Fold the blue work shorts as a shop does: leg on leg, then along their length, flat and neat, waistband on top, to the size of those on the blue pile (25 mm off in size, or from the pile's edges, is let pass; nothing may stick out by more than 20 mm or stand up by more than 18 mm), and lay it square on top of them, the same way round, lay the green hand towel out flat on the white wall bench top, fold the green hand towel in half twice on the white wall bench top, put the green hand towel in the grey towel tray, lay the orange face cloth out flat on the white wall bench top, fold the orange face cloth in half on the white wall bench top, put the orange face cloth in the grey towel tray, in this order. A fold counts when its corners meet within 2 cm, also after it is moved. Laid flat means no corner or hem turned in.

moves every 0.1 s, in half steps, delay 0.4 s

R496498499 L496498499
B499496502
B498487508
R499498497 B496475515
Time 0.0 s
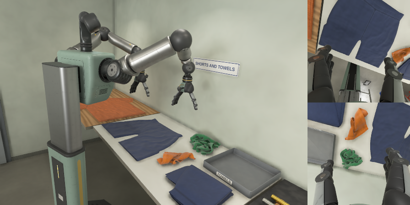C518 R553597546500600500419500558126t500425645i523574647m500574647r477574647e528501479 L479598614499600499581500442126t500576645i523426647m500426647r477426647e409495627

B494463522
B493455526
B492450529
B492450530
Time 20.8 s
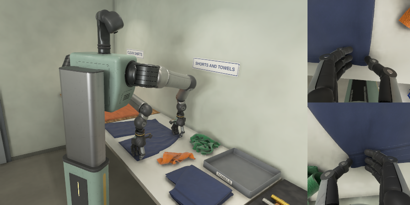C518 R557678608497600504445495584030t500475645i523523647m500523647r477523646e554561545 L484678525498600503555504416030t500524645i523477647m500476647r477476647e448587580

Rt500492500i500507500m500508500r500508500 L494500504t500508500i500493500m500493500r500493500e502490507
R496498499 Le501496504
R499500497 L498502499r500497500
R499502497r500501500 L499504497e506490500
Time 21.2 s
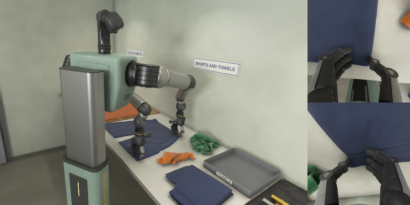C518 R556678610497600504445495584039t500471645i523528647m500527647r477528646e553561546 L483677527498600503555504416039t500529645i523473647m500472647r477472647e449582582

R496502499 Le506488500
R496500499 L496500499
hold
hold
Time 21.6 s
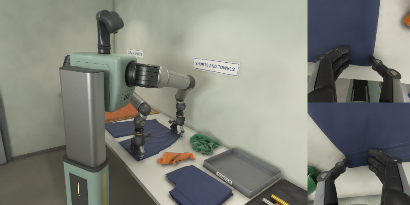C518 R556678610497600504445495584049t500466645i523532647m500533647r477533646e553561546 L483678527498600503555504416049t500534645i523468647m500468647r477468647e449582583

hold
R498500499i500501500 L498502499
R498502499
R496504499 L498504499
hold
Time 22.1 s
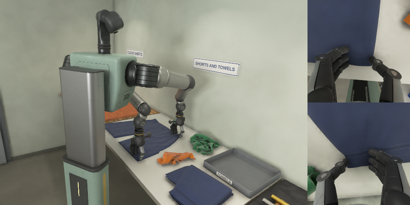C518 R556678610497600504445495584050t500465645i523532647m500533647r477533646e553562546 L483678527498600503554504416050t500535645i523468647m500467647r477467647e450581583

Lt500501501
Ri500502499 L497504501
R499504497
hold
Rm500500499
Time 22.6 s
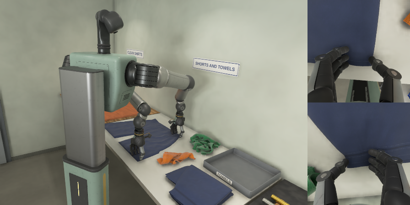C518 R556678610497600504445495584050t500465645i523532647m500533647r477533646e552562546 L483678527498600503554504416050t500534644i523467647m500467647r477467647e450581583

R496504499
Ri500501501
hold
Rt500501500i500500501m500499501r500499500 Lt500499501i500502500m500502500r500502500
R496504499500500500500t500502500m500500501 L497504501500500500500t500497500
R496504501498500499500t500508499i500497500m500497500r500496500 L494504504t500493499i500504499m500504499r500504499
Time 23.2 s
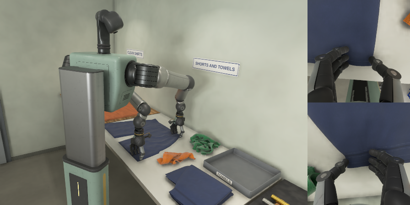C518 R556679610497600504445495584050t500466645i523534646m500533646r477533646e552562547 L483678527498600503554503416050t500534645i523467647m500467647r477467647e450581583

R495506502t500515497i500493499m500493499r500492499 L494506506498500499500t500487497i500507499m500507499r500507499
R495504502499500497500t500522494i500488498m500489498r500488498 L494504504t500482495i500510498m500510498r500509498
R496504501t500521493i500488498m500488498r500488497 L494504504t500484495i500510498m500510498r500510498
R496504501t500514496i500490499m500490499r500490499 Lt500489497i500508499m500509499r500508499
Rt500505500 L496502501499500497500t500495500
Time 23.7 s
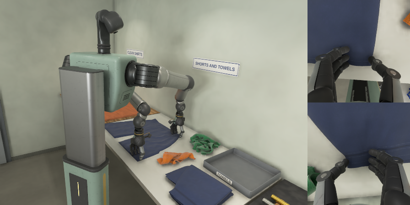C518 R556679610498600503445496584047t500467645i523533646m500532646r477532646e552562547 L483678527499600502554503416046t500532645i523469647m500469647r477468646e449581584

R496504499t500500502m500497501r500497501 L496502501t500500502r500503501
R496504501t500496503i500500501m500500501r500501501 L496504501t500502503i500502501m500502501
R496504501t500492504i500502502m500502502r500503502 L495504502t500503502
R496504501t500490504i500504502m500504502r500505502 L495504502t500503502
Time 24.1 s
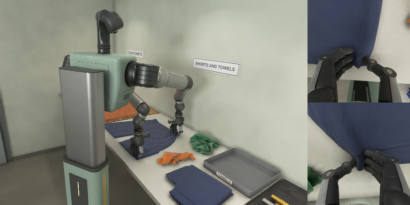C518 R555679612498600503445496584015t500488639i523521644m500521644r477520644e550563548 L482679528499600502555502416020t500516640i523479645m500478645r477478644e448581585

R496506501t500493503i500503502m500503502r500502501 L495506502t500501501r500500501
R495506502i500502502m500502502r500502501 L495506502i500500501m500500501
R495506502t500499502m500502502r500500501 L494506504t500499500i500501500m500501500r500500501
R495506502t500499500i500503501m500503501r500501500 L494506504t500495499i500503500m500502500r500502501
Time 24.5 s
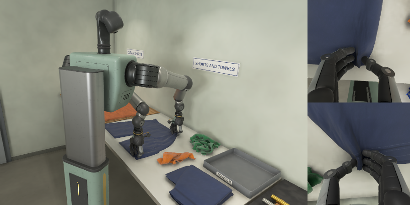C518 R555679612498600503445496584016t500484643i523518645m500518644r477518646e549563549 L482678529500600501554501416017t500516643i523482645m500482645r477482645e447581586

R495506502t500505499i500500501m500500501r500497500 L494504504m500503500r500502501
Rt500510497i500497500m500497500r500495499 L494504504i500502500
R496504501t500511497r500495499 Lr500500501
Rt500508498r500496499 Lt500500501i500500501
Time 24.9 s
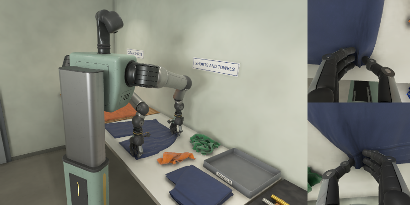C518 R554679613498600503445497584020t500480644i523518645m500518645r477519646e549563550 L481678529500600501554501416016t500517643i523483645m500483645r477483645e447581587

Rt500503500 L496506499t500502501i500499501m500499501
Rt500500501r500499500 Lm500498501r500497501
Rt500498501i500501501 Lt500503501i500498501
Rt500498501m500501501r500501501 Lt500503502r500497502
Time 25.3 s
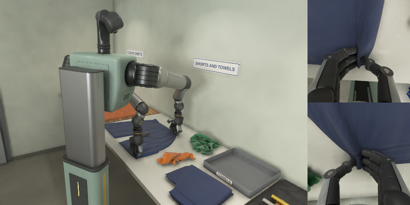C518 R554679613498600503445497584011t500486643i523515645m500515645r477515646e548563550 L481678530500600501554501416009t500513642i523487645m500487645r477487645e446580587

Rt500498501 Lt500503502
Rt500498501 Lt500503502
Rt500498501 Li500498501m500498501
Ri500501501
Rt500498501
Rt500499500 Lt500502501i500499501m500499501r500498501
Rt500502500i500500501m500500501r500499500 L496504501t500499500i500501500m500501501r500500501
R497502497t500503499i500499500m500499500 Lt500496499i500502500m500502500r500501500
R496502499t500507498i500497500m500497500r500496499 L496504501t500491497i500505499m500505499r500504499
Rt500511495i500494498m500494498r500494498 Lt500488495i500506498m500506498r500505499
Rt500514494i500492498m500492498r500492497 Lt500487494i500507497m500508497r500507498
Rt500514493i500492497m500491497r500492497 L496502499t500487494i500507498m500509497r500507498
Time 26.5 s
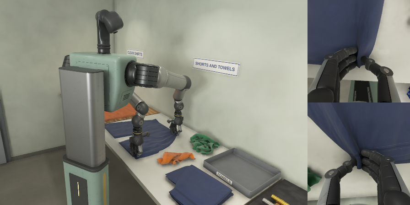C518 R554679613498600503445496584011t500486644i523515646m500515645r477514646e548563550 L481678530500600501554501416010t500514643i523487646m500486646r477487645e446580587

Rt500515493i500493498m500490497r500493498 L496504499t500486494i500507498m500510497r500508498
R498502499t500515492i500493498m500488497r500494498 L496504499t500485492m500511496r500508497
Rt500516491i500493497m500487496r500494498 Lt500484492i500508497m500512496r500508497
Rt500516491i500493497 L496504499m500513496r500508497
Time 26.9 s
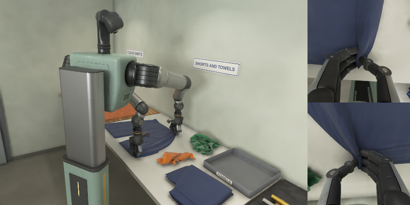C518 R554679614498600503445497584004t500492642i523510645m500514645r477508644e548563550 L481678531500600501554501416003t500508641i523491644m500488645r477490645e446580588

Rt500516491m500486495
Rr500497499 Lt500484491i500507497m500514495
Ri500494498 Li500507497
Rt500516491 L496504499
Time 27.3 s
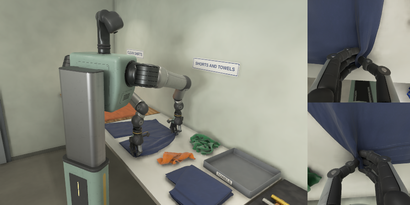C518 R554679613498600503445497584002t500494641i523507644m500514646r477503643e548563550 L481678531500600501554501416002t500506641i523493644m500487646r477494644e446580588

hold
hold
Ri500494497
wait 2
R496502499 L496502499
R496500499 L496498499
R498498499 L496494501m500515495
R496494501499500497500i500494498 L496490501i500507497r500503499
R496490501t500516491 L496484501
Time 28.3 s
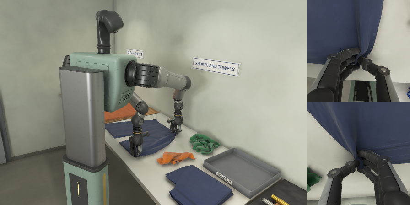C518 R554679613498600503445497584002t500494641i523506644m500514646r477501642e548563550 L481678531500600501554501416001t500506641i523494644m500487646r477498643e446580588

R496488501m500485495 L495480502
R496484501499500496500r500497499 L494474504t500485492m500516494
R496482501i500494497 L494470504i500506498e503470516
R495480502499500496500t500515492m500483494 L491466507497500501500e507456517
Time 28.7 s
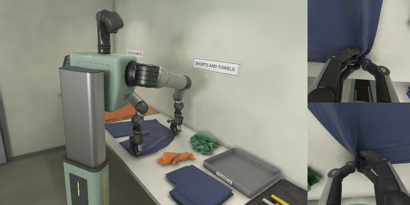C518 R554678614499600503446497584002t500495641i523506644m500515646r477501642e548563550 L480677531500600501555501416001t500505641i523495644m500486647r477499642e446580588

R496480501 L490464509i500507498m500517494r500501500e503458520
R495482502499498496500 L490460511t500484491i500507497r500502500e501456520
R496482501499498496500t500515491i500493497r500497499 L490462511e501452520
R495480502499500496500 L489460513499500497500i500507497e494456523
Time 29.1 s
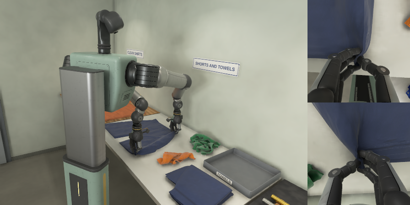C518 R553675614501600502445499584001t500497641i523505644m500515647r477500642e548560551 L480671532500600501555501416001t500504641i523496644m500486647r477500642e447573591

R495482502499500496500 L486460514m500518493e486464527
R492482504499500496500m500482494 L485458518498500499500i500508497e486454527
R493482502499500496500 L484458522498500499500m500519493e485442529
R493482502501500496500 L484458522496500499500e479450529
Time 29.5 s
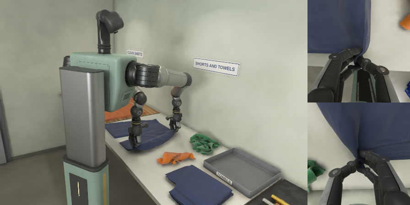C518 R552672615504600502445501583001t500497641i523505644m500516647r477500642e549558551 L478663535500600500555500416000t500504642i523496644m500486647r477501642e448565594

R495484502501500496500m500482493 L484458522r500501500e472464530
R495484502499500496500 L484460522498500499500t500483491e477456523
R492484504499500496500t500516491 L482464525498500499500t500483490e477442523
R492486504499500496500 L480466527498500499500r500502499e470452523
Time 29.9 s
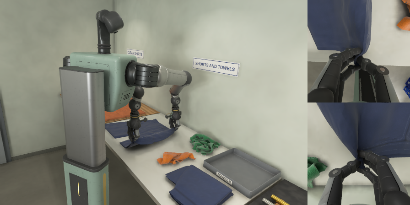C518 R552668616507600501445503583001t500497641i523504644m500515647r477499642e548556552 L475654539501600499555498416000t500504642i523497644m500486647r477502642e445555599

R494486504499500496500 L479468524498500499500t500483490i500508496m500520492
R494486504499500496500r500497499 L480470527
R495486502499500496500m500481493 L479472529498500499500
R495486502499500496500i500494498 L478472530496500499500
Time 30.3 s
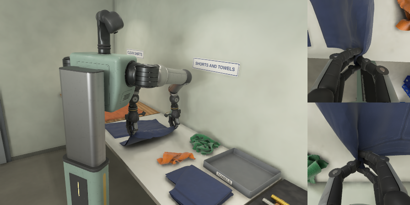C518 R551665617510600502445504584001t500497641i523504644m500515648r477499642e548554552 L472646544502600497555497416000t500504642i523497644m500486648r477502642e440544605

R492488504 L476474530
R492490504501498496500 L477478528
R493490502i500493497 L480480527499500497500
R496492501499500497500 L483484524
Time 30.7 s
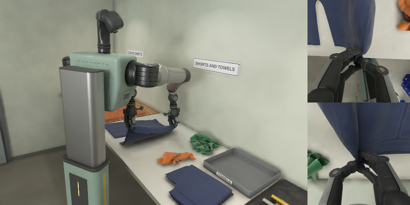C518 R550663618513599501445506584001t500497641i523504644m500516648r477499642e547552554 L468639551502600496555495417000t500504642i523497644m500486648r477503641e432538610

R497492503r500498499 L482486519
R496494501499500497500t500516491 L486490516
R496494499 L489492513
R498496499501500498500 L493494508
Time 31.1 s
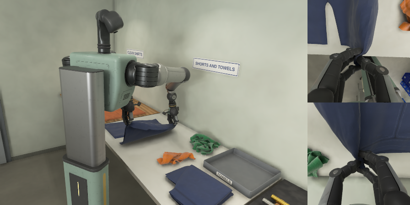C518 R549661619515599502445507583000t500498641i523504644m500516648r477498642e546551554 L464635557504600494555493417000t500504642i523498644m500486648r477503641e422534616

R498496499m500480492r500498499 L495496502
Rt500516490i500493497 L496496501
hold
Rm500479492
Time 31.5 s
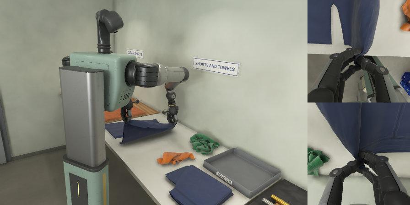C518 R549660619516599501445508583000t500498641i523503644m500516648r477498642e545551556 L461632561504600494555493417000t500504642i523498644m500486648r477503641e416533618

L499500497
hold
hold
hold
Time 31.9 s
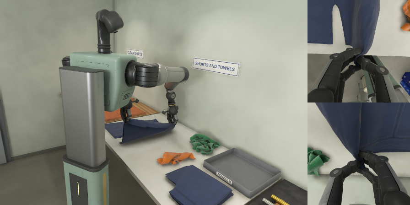C518 R548660620517599501445508583000t500498642i523503644m500516648r477497642e545551556 L461632562504600494555493417000t500504642i523498644m500486648r477503641e415532618

R501498498
hold
L499498497
hold
hold
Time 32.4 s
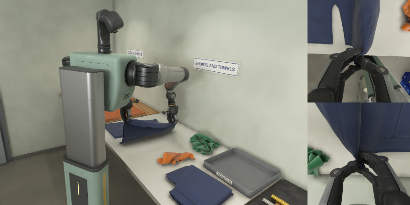C518 R549660620517599501445508583000t500498642i523503644m500516648r477496641e545551556 L461632562504600494555493417000t500504642i523498644m500486648r477504641e416532618

hold
hold
hold
hold
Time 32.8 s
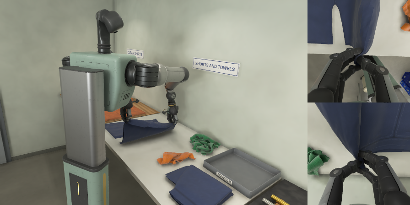C518 R549660620517599501445508583000t500498642i523503644m500516648r477496641e545551556 L461632562504600494555493417000t500504642i523498644m500486648r477504641e416532618

B501501500
B505508500
L496500499498500499500 B512519500
B519531499
L490500509 B525541499
B529548500
Rr500499500 B531550500
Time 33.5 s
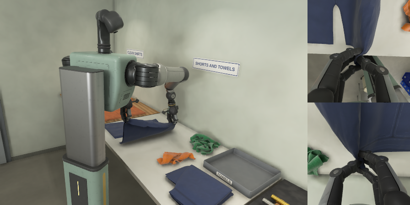C518 R548660621516599502445508583000t500498642i523503644m500516648r477496641e544551557 L460632563503600494555493417000t500504642i523498644m500486648r477504641e415532619

B532551500
B530548499
L500498494 B526542499
B521533500
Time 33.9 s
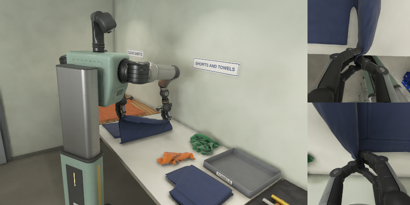C518 R533660643517599501445509583000t500498641i523503644m500516648r477496641e529551579 L446632586504600493555492417000t500504642i523498644m500486648r477504641e400533642

B515523500
B507511500
hold
hold
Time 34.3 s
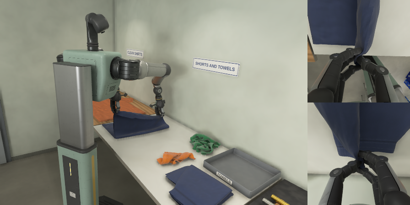C518 R523660660517599501446509584000t500498641i523503644m500516648r477496642e520551593 L435632603504600493555492417000t500504642i523498644m500486648r477504641e391532657

hold
hold
hold
hold
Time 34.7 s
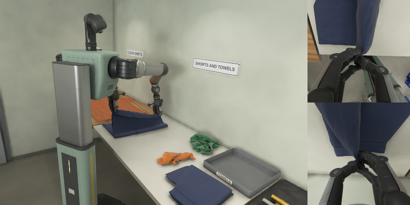C518 R520660664517599501446509583000t500498641i523503644m500516648r477496642e517551600 L432632606504600493555492417000t500504642i523498644m500486648r477504641e387532663

hold
hold
hold
hold
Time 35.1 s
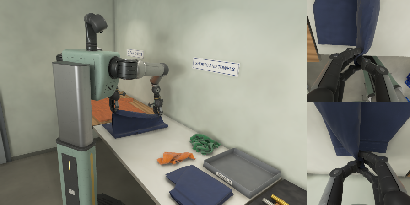C518 R521660664517599501446509583000t500498641i523503644m500516648r477496642e516551600 L433632607504600493555492417000t500504642i523498644m500486648r477504641e387533663

hold
hold
hold
hold
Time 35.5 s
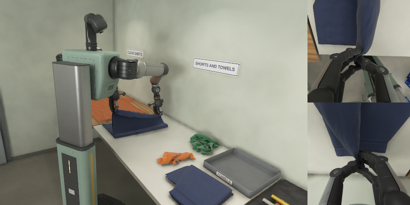C518 R521660664517599501446508584000t500498641i523503644m500516648r477496642e516551600 L433632606504600493555492417000t500504642i523498644m500486648r477504641e387532663

hold
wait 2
L497498501
L495500502
R496498499 L492500505
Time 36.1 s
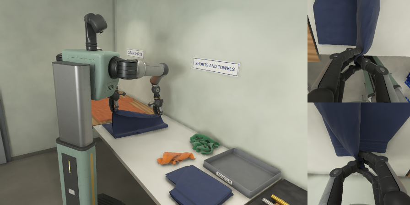C518 R521660664517599501446508583000t500498641i523503644m500516648r477496642e516551600 L433632606504600493555492417000t500504642i523498644m500486648r477504641e387532663

R496498499501500498500 L488500509
R496500499499500497500 L486502514498500499500
R496500501499500497500 L484504520499500497500
R496500501499500497500 L480506525499500497500
R497502501499500496500 L479508524
